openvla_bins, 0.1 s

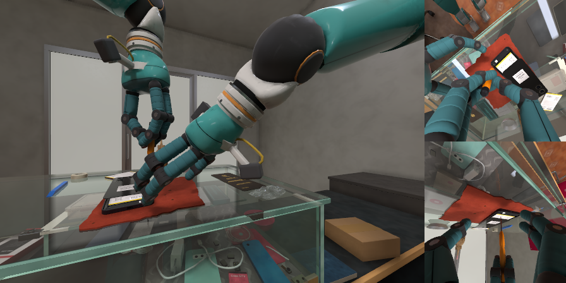R -67 66 240, -64 69 34, -47 0 -88, 85, tips 0 -51 145, 12 51 147, -12 51 147. L -119 -4 254, 1 100 -1, -95 1 30, 0, tips 0 3 143, 12 -5 145, -12 -4 145. Base. Head -22 0. Camera 113, 0 -100 0

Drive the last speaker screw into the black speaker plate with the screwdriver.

128 128 128 128 128 128 172 128 128 128 128 128 128 128 128 128 128 129 128 128 123 128 0 128 128 128 128 128 128 128 128 128 128 128 128 128 128
